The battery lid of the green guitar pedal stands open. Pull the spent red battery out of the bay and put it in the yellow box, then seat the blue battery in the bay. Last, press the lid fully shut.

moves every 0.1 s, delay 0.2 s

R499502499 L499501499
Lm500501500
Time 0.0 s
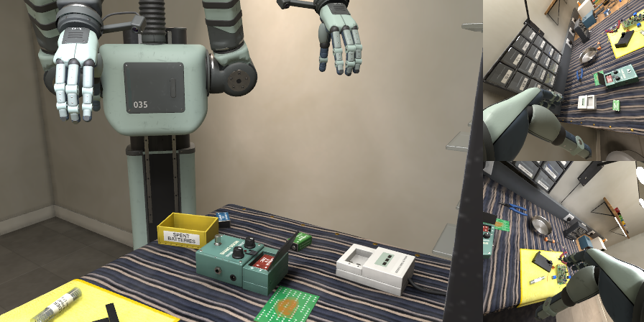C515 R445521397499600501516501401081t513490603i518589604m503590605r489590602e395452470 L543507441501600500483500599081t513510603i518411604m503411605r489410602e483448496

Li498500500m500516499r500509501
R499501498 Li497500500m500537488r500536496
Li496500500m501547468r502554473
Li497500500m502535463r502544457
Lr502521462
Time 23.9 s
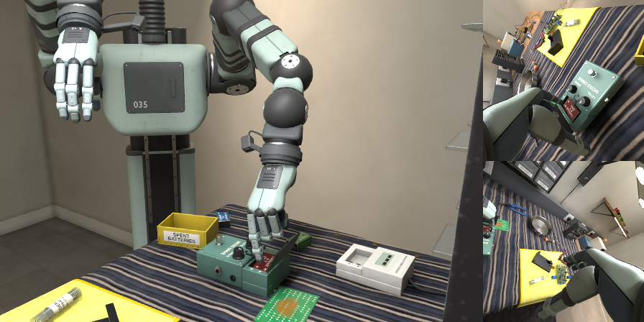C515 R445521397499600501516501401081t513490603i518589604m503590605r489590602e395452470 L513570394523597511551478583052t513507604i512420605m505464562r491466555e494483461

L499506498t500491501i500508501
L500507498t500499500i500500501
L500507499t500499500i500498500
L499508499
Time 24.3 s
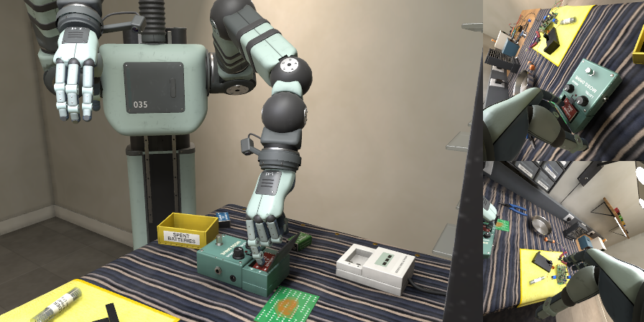C515 R445521397499600501516501401081t513490603i518589604m503590605r489590602e395452470 L513572394524596513551476582044t513500605i513424606m505464562r491466555e494485460

L499510499
L499512498i501497499
L499514498i501496499
L500516499499500502500i501494499
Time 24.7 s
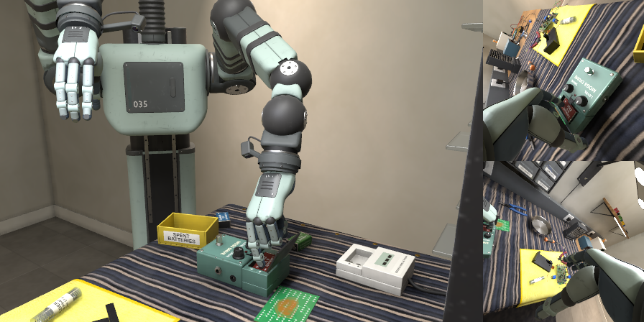C515 R445520397499600500516500401081t513490603i518589604m503590605r489590602e395452470 L513573394524596511552478583045t513501605i512424606m505464562r491466555e495485459

L500517499495500504500i501493500
L500516500494499505500
L500513500494499505500
L500512500497500502500i502494500
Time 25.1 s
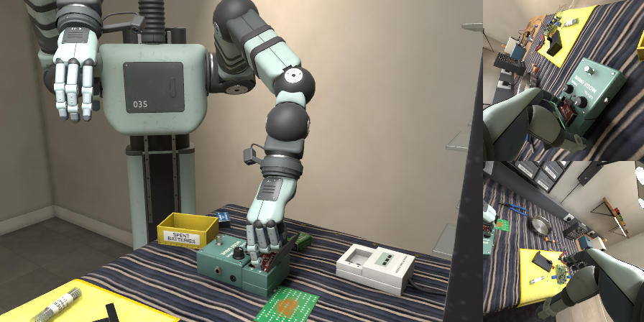C515 R445521397499600500516501401081t513490603i518589604m503590605r489590602e395452470 L513575393518598501553489584045t513501605i512422605m505464562r491466555e497485460

L499511499i502494499
hold
Li501494499
L498508499i501493499
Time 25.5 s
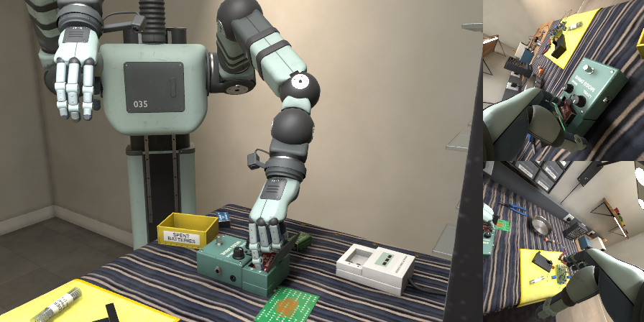C515 R445521397499600500516500401081t513490603i518589604m503590605r489590602e395452470 L513575393515599496553495585046t513501605i513422606m505464562r491466555e498485460

L498497499
L497486497i501493499
L495484493504501498500
L492490490505500497500i500498499
